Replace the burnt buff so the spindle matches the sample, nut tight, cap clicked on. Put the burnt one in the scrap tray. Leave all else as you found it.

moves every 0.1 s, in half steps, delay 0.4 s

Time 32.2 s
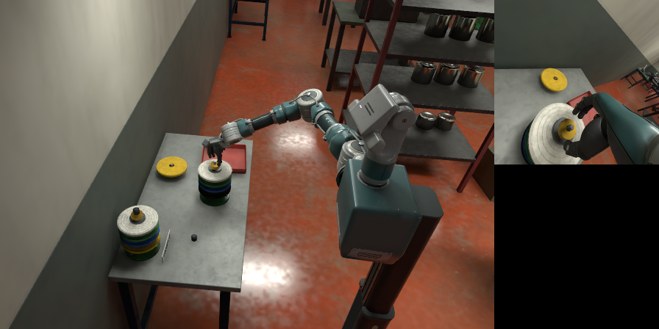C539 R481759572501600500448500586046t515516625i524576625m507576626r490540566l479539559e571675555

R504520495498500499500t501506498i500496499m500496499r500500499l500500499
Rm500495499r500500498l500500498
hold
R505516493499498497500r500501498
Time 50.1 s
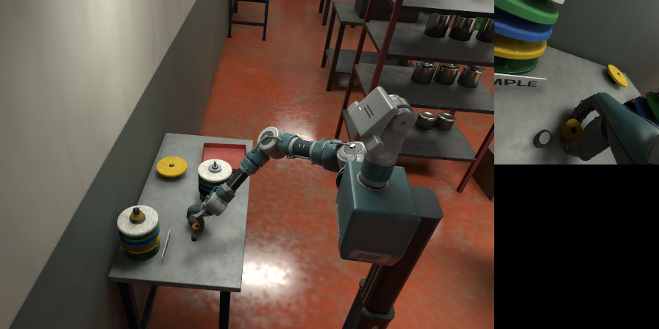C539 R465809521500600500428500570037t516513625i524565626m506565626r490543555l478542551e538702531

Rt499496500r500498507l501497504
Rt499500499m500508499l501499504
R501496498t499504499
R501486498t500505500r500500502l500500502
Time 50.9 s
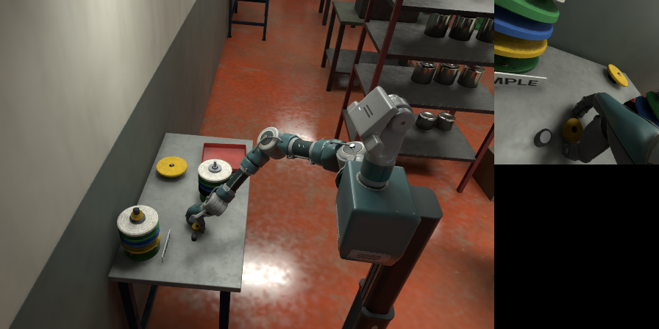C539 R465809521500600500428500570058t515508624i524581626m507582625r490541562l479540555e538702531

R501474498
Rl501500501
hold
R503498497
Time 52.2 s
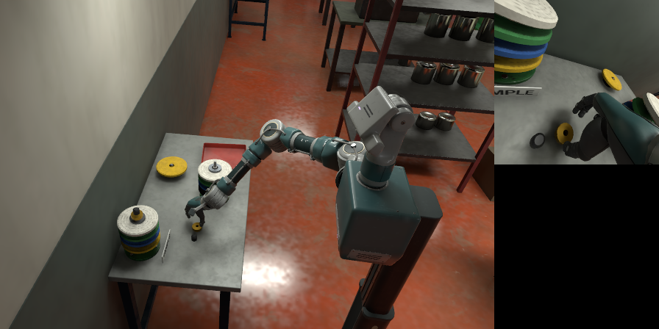C539 R465800521500600500428500570055t515512625i524582626m507582625r490540566l479539560e540697535

R500498500e527542496
R502498501e528542494
Re526542493
Re523542490
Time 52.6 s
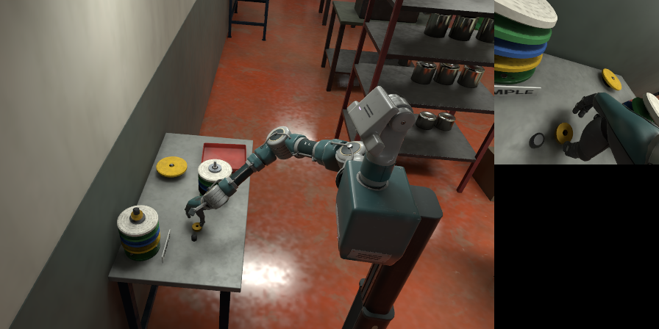C539 R465800521500600499428500570055t515512625i524582626m507582625r490540566l479539560e547705537

R501498498e523542486
R501498498502500501500e522542483
Re521542480
Re522542477
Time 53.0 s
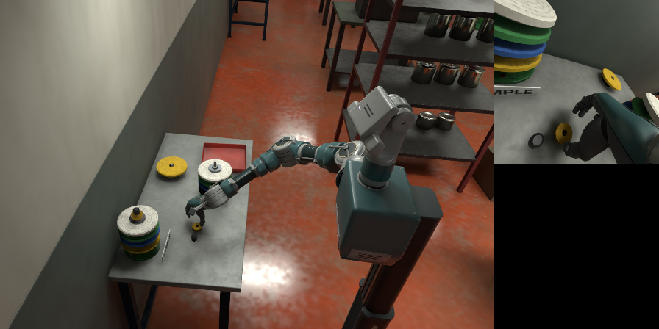C539 R465800521500600499428500570055t515512625i524582626m507582625r490540566l479539560e553714536

Re521542474
Re520542471
Re520544467
Re516540466
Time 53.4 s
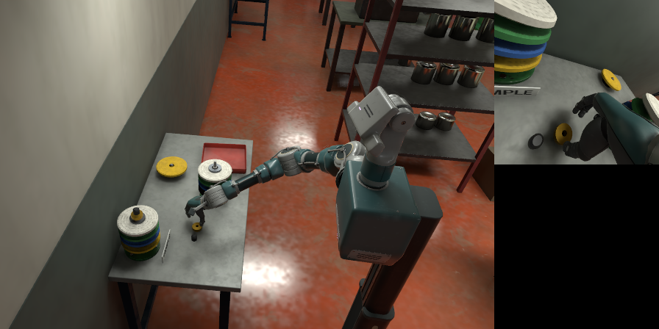C539 R465800521500600500428500570055t515512625i524582626m507582625r490540566l479539560e558723533

R503498499e510526476
hold
hold
hold
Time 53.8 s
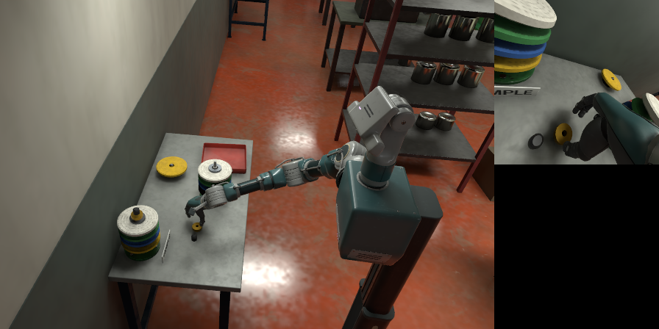C539 R465800521500600499428500570055t515512625i524582626m507582625r490540566l479539560e563732527

R507494499497504501500
R515486500492508503500
R528478500486514503500
R536474502481518505500
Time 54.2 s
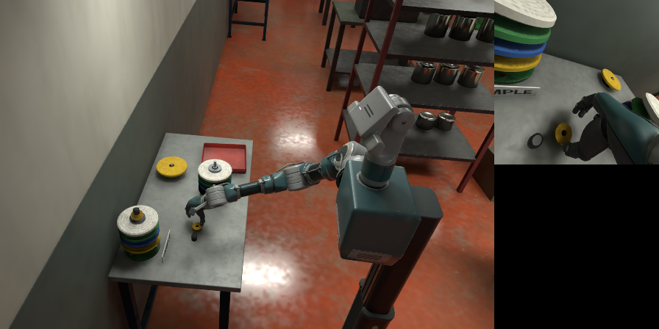C539 R465800521500600499428500570055t515512625i524582626m507582625r490540566l479539560e564736524

R542468504478522506500
R544466503476524505500
R544466503474524505500
R545466501474524505500
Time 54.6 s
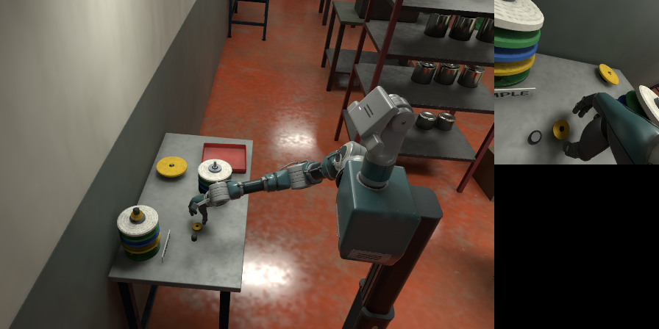C539 R469796522498600492434505575055t515512625i524582626m507582625r490540566l479539560e567735526

R547466502476526505500
R547466502476526505500
R545466501474524507500
R545466501474524507500e550484520
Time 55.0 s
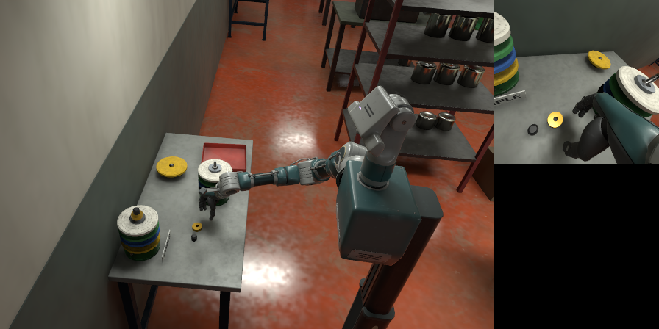C539 R478789522490596475448517584055t515512625i524582626m507582625r490540566l479539560e577734531

R547468502476524505500e551482518
R545468501476524505500
R543470505474524505500
R540472508474524507500
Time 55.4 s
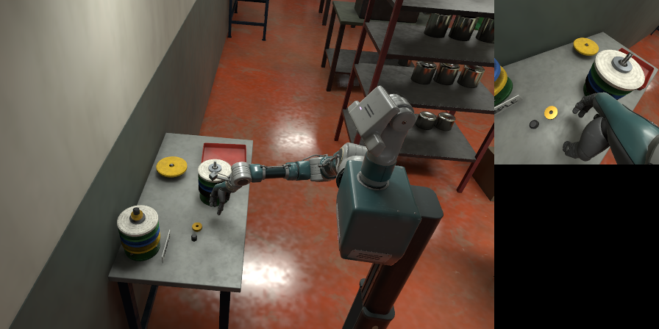C539 R487782523480589460464531588055t515512625i524582626m507582625r490540566l479539560e588733534

R537476515475524507500
R534478522476524505500
R530480538474524505500
R527484552474524507500
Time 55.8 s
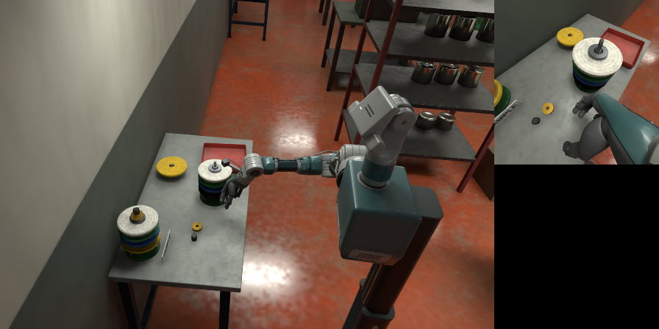C539 R497775524468580449479546586055t515512625i524582626m507582625r490540566l479539560e599729537

R521490567475524507500
R514494577476524505500e515494500
R510496582476526505500e506496502
R508498583475526507500
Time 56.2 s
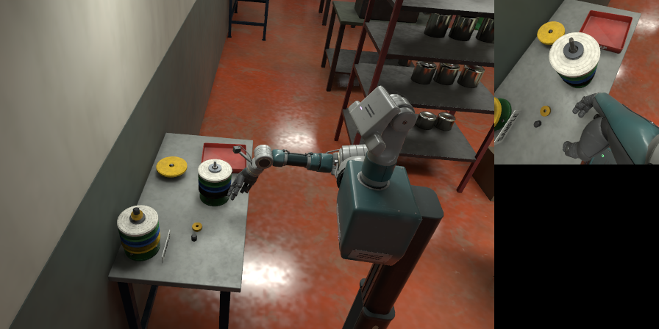C539 R503770531454568442492562578055t515512625i524582626m507582625r490540566l479539560e609728537

R510498582474524507500
R510496582476524505500
R510496582476526505500
R510498582476526505500
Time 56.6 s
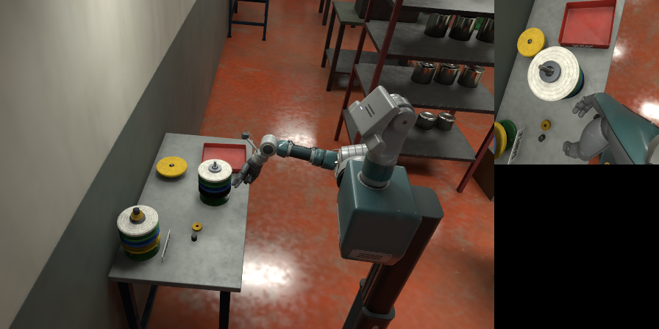C539 R505769548440554441503575566055t515512625i524582626m507582625r490540566l479539560e613727536

R508498581476526505500
R508496577476524505500
R499498560481522505500
R488500540485518505500
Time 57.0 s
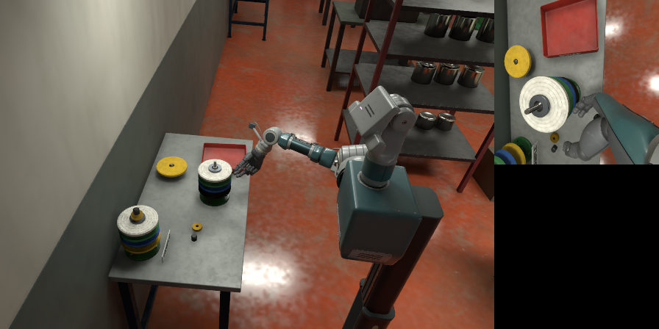C539 R506768567427540444510587549055t515512625i524582626m507582625r490540566l479539560e611728537

R480502513
R477504493
R485502490
hold
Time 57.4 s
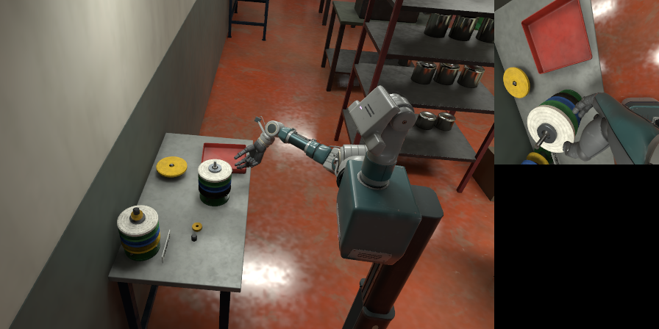C539 R506768582417528452514594532055t515512625i524582626m507582625r490540566l479539560e604727539

hold
hold
R501498496
Rt500507500i497504500m497500501
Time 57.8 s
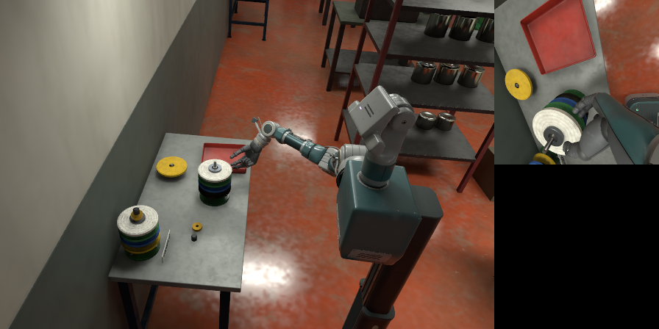C539 R501768582416527453514594530055t515512625i524582626m507582625r490540566l479539560e599728539

Rt500521500m497500500
Rt498519501m498500500
Rt499518500
Rt500512499
hold
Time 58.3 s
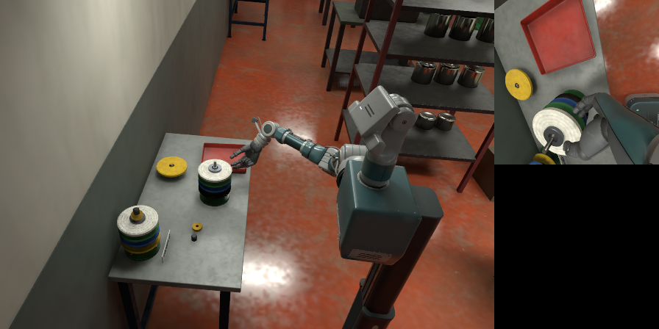C539 R501768582416527453514594530053t515515625i523583626m505582626r490540566l479539560e599728539

hold
hold
hold
hold
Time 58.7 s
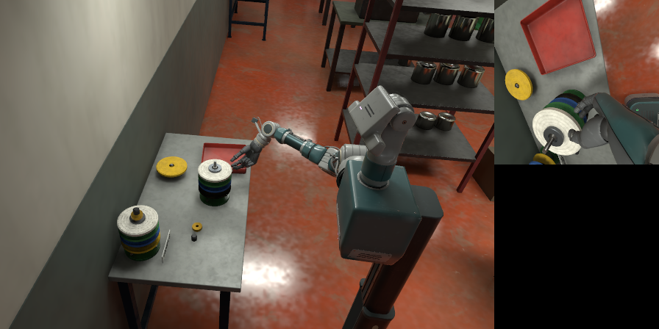C539 R501769582416527453514594530032t514536625i521585626m504582625r490540566l479539560e599728539

R495500491
R489502489
R486502488
R486500488
R486498486
R487494488
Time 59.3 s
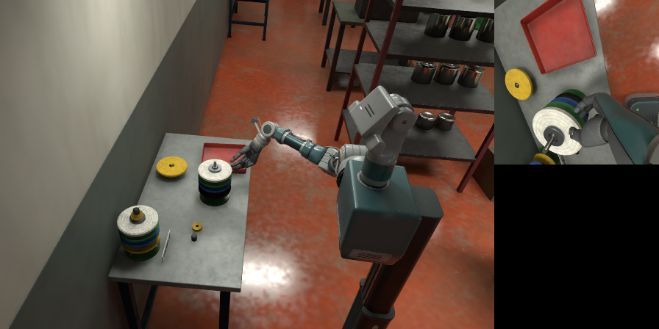C539 R500769581416527453514594530030t515539624i521585626m504582625r490540566l479539560e599728539

R486492488i500499499
R487492488500500500500i500498499m500498500
R492494493i499497499m500497500
Ri499497500m500497500
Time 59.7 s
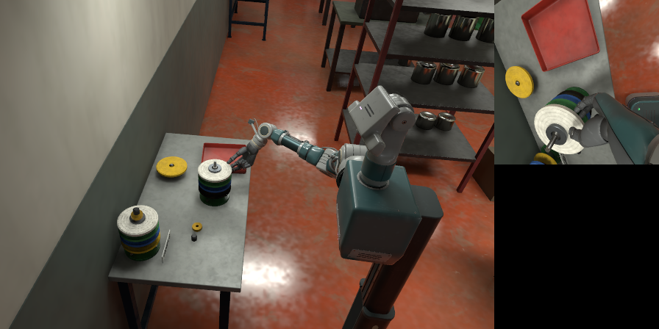C539 R497769580416527453514594530031t515539624i521586626m504582625r490540566l479539560e597728538

Ri499497501m500497501
hold
Rt502512496i501499501m500499500
Rt506529485i501500500m500500499
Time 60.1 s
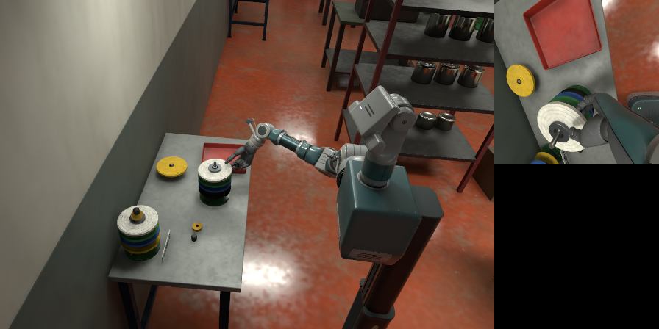C539 R495768578416528453515594530030t515539624i521585625m504582625r490540566l479539560e596728538

Ri501488500m500489499
R500498496t505521485
Rt505519483i500488500
Rt506524478
Rt505523479
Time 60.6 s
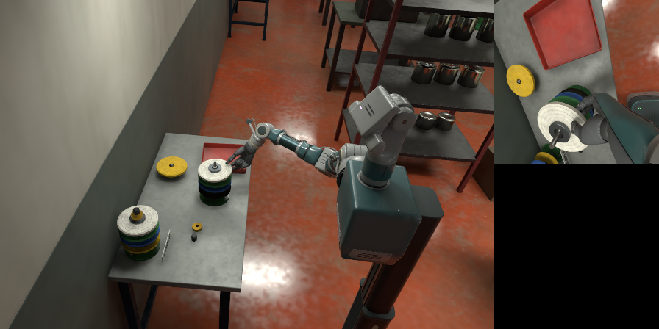C539 R495768578416528453515594530012t518556617i521585626m504581625r490540566l479539560e596728538

hold
Rt503520482
Rt502519483
hold
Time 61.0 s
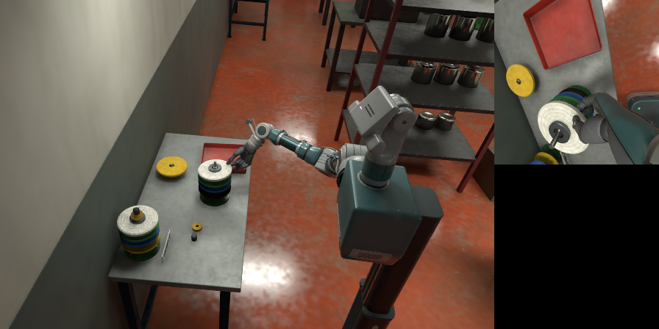C539 R495768578416528453515594530007t521560614i521584626m504580626r490540566l479539560e596728538

hold
R501498496499502508500
R504500495498502514500
R507500494501502520500
R509496495502500522500
R504472495503500514500
R501444496504500501500
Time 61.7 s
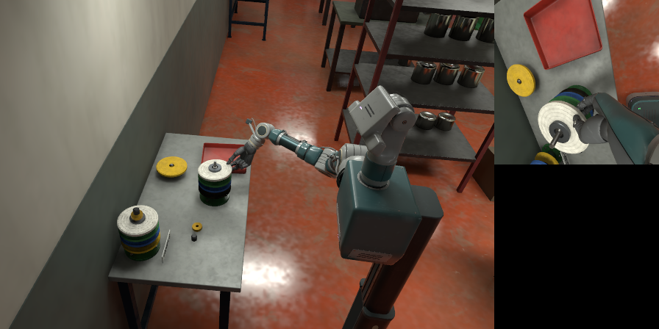C539 R495768578416527454514594530007t521560614i521585626m503580626r490540566l479539560e596729538

R500424496505500493500
R501422492506500491500e511462530
R510432474505500493500
R521450453501500496500
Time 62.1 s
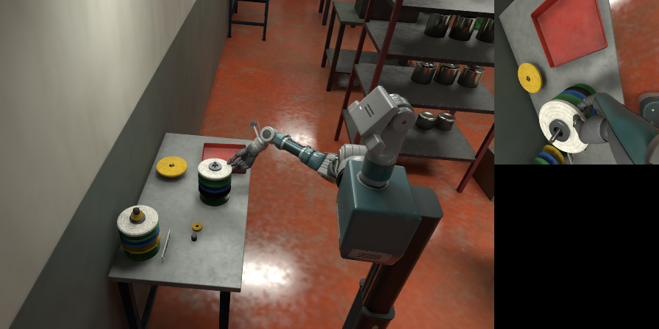C539 R496767578413518454503595531007t521561613i521586626m503580626r490540566l479539560e599732535

R533474429
R540492412
R540508406499500502500
R536514405
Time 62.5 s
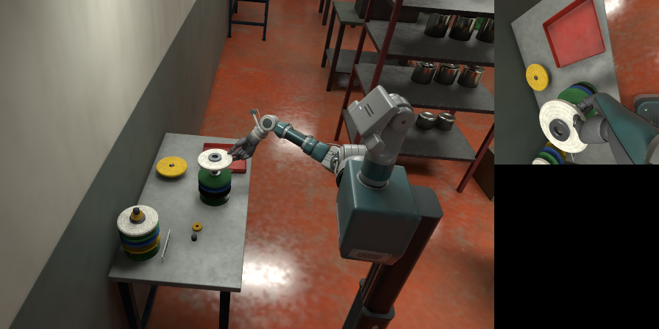C539 R496752576414525456509593535007t521561613i521586626m503580626r490540566l479539560e603726540

R532522405499500502500
R527530407
R524538408500502500500
R520542409
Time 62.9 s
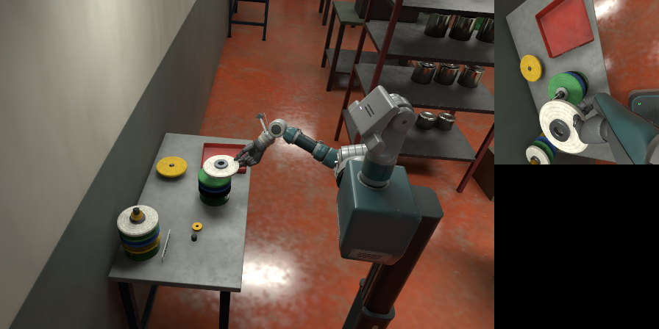C539 R504749559414526456510593535007t521561613i521586626m503580626r490540566l479539560e615730533

R517546410499500502500
R514550411e532520442
R514550411499502502500e528518440
R514550413
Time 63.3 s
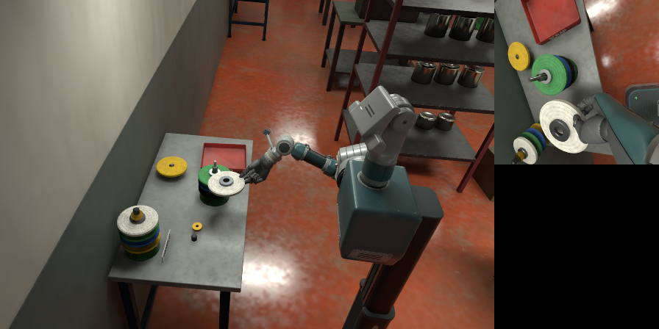C539 R510756539413526457511593535007t521561613i521586626m503580626r490540566l479539560e625736522

R514550413
R514550411
R514550411499502502500
R514550413e519506432
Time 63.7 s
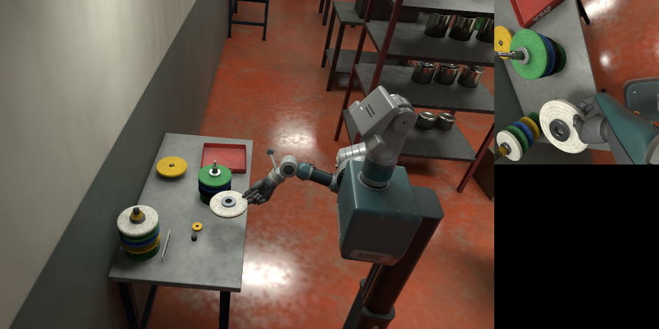C539 R514766520413526458511593535007t521561613i521586626m503580626r490540566l479539560e632741509

R512550412500502500500e521496459
R512550412e520492478
R514550413e518490488
R515548415497502501500e513494477
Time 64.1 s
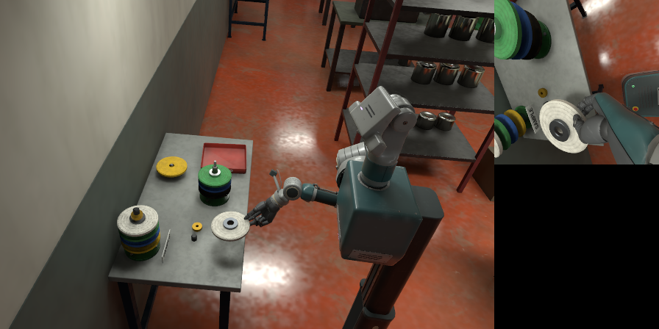C539 R516777502412525459510593535007t521561613i521586626m503580626r490540566l479539560e636745492

R513546419e510498454
R511544425e505502439
R509532441e502500451
R507520462e502500468
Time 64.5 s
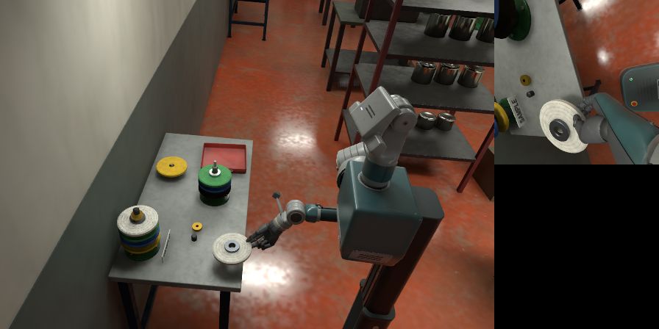C539 R519788483412525460511593535007t521561613i521586626m503580626r490540566l479539560e640744485

R503510482500500500500e502498486
Re501500498
hold
hold
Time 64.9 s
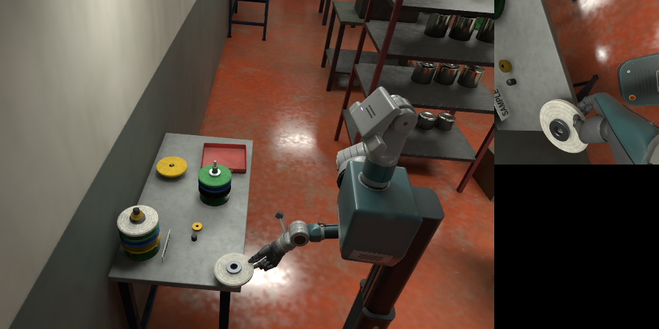C539 R522797467411525461511593534007t521561613i521586626m503580626r490540566l479539560e642744474

hold
hold
hold
R498500499
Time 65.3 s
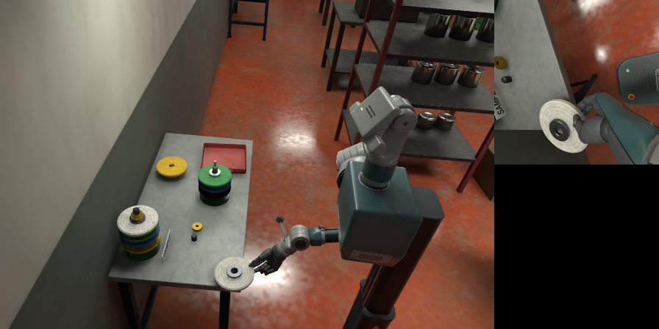C539 R522798465411525461512593534007t521561613i521586626m503580626r490540566l479539560e642744472

hold
hold
R500500500
hold
R499506497503502503500
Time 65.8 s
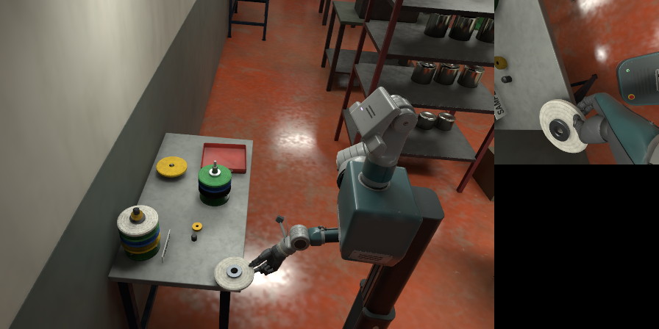C539 R522798465412525461512593534007t521561613i521586626m503580626r490540566l479539560e641744472

R500518496506502507500
R500528496505500509500
R501528496505500509500e499500504
R501524498503500508500
R501518498
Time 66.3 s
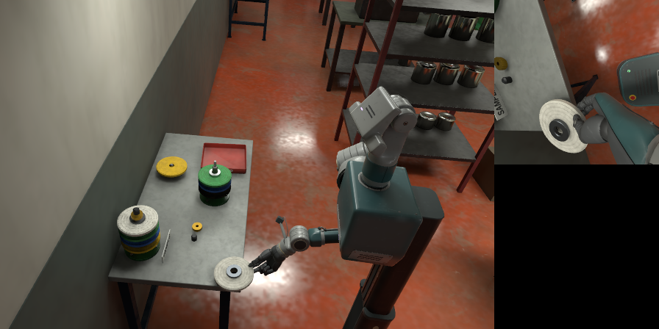C539 R522800465411525462511593535007t521561613i521586626m503580626r490540566l479539560e641744471

R499512497
hold
Rt503518484
Rt502518484
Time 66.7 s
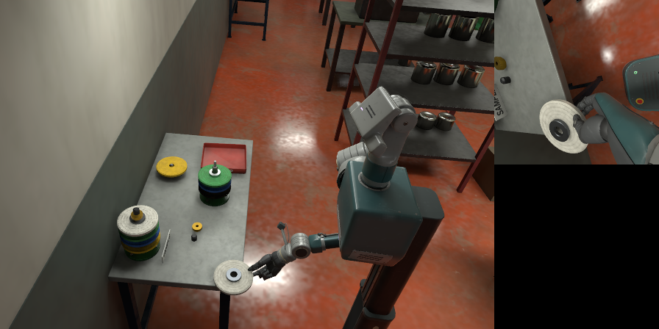C539 R522805465410521462505592538007t521561613i521586626m503580626r490540566l479539560e641744470

hold
Rt494480508i500500499m500500501
Rt494477509i500501499m499500500
Rt494474509i500503498m500501500
R499502497501502498500t496475506i500502499
Rt499486503i500499500m501501499
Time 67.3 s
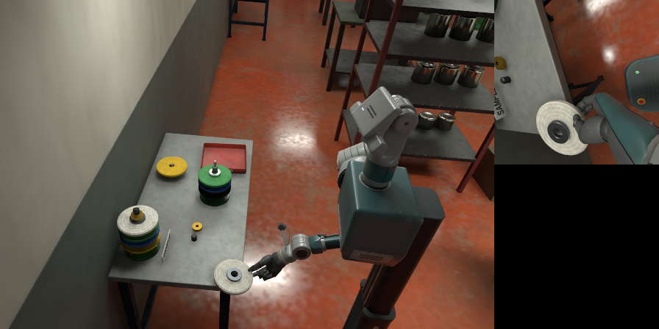C539 R522806465410520462505592538007t521561613i521586626m503580627r490540566l479539560e641745471

Rt500494502
Rm500501499
Rm500501499
hold
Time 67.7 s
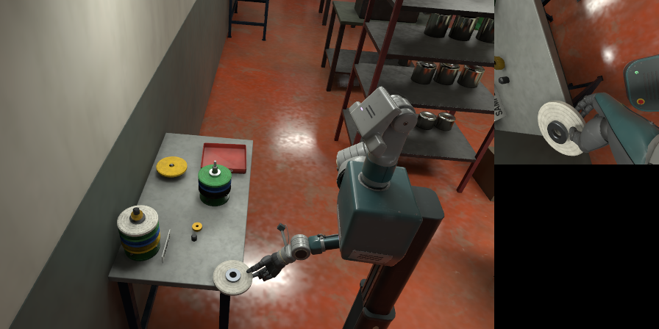C539 R522806465410521463506592538034t515535622i521587624m503580627r490540566l479539560e641745470

hold
R506506502
R515510506
R532508513
R546500519
R544474520498498495500
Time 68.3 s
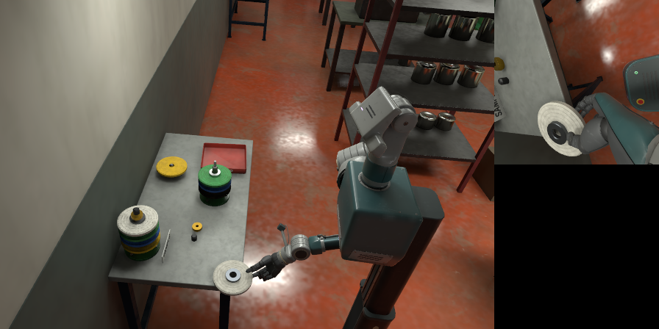C539 R522806465410521463506592538040t515529624i521585625m504581625r490540566l479539560e641745470

R531448519496498488500
R510420519493498480500e517484537
R494406521490498477500e498498549
R481418548492498482500e485504569
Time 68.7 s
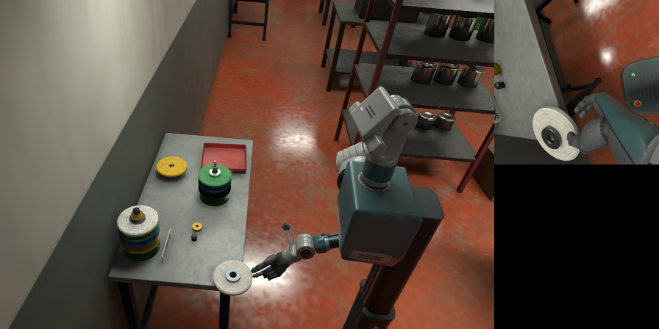C539 R528808468410521463506592538040t515529624i521585625m504582625r490540566l479539560e645742473

R477444577e479500591
R476468598498498499500
R475480604
R477486605499498502500
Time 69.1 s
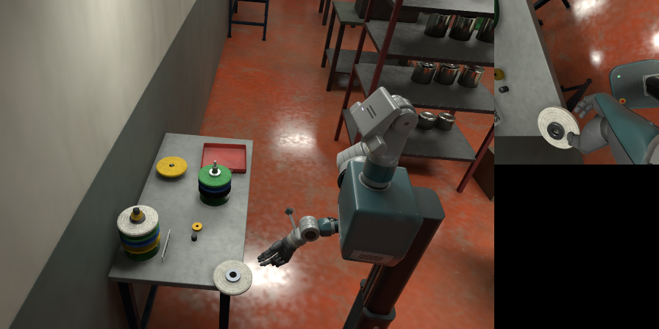C539 R532793473414531461518592534040t515529624i521585625m504582625r490540566l479539560e649738480

R477488605499498502500e479470589
R477486605499498502500e476466585
R477488605501498503500e476466576
R479488606
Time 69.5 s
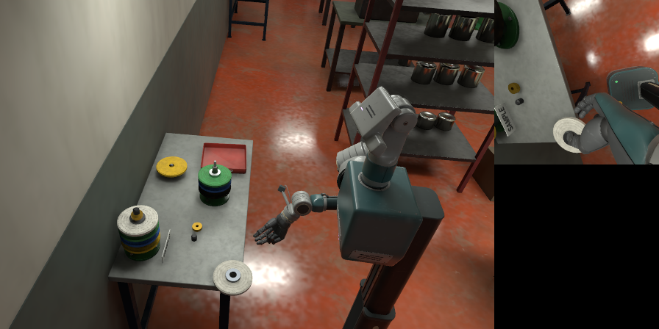C539 R528784493415533459521592532040t515529624i521585625m504582625r490540566l479539560e644737500

R479488606499500502500
R479486606499498502500
R479486606499498502500
R480488604
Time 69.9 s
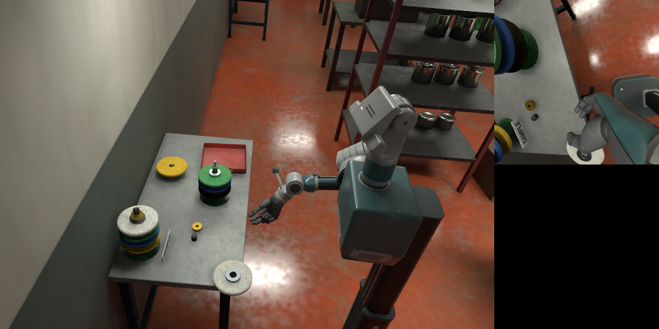C539 R523782516415532457519593532040t515529624i521585625m504582625r490540566l479539560e639730518

R480488604499500502500
R479488606
R481488605
R481486605501498503500
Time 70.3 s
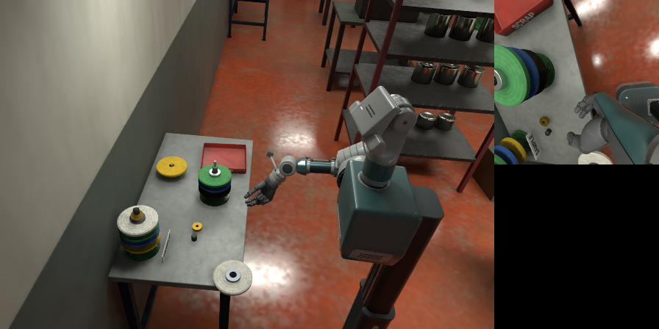C539 R518780539416530456517593531040t515529624i521585625m504582625r490540566l479539560e632725529

R480486604
R473490593
R468494573500500500500
R469498535
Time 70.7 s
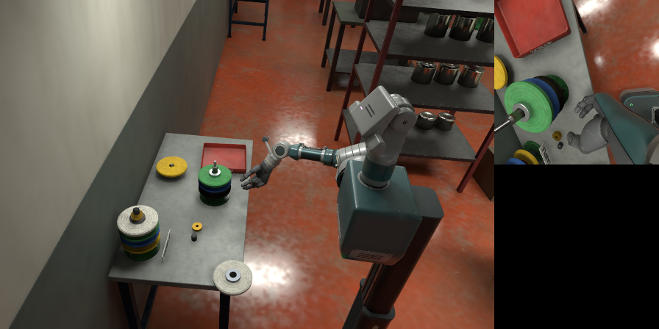C539 R513778563415529455516594530040t515529624i521585625m504582625r490540566l479539560e622723537

R474500500
R486502488
R496500490
hold
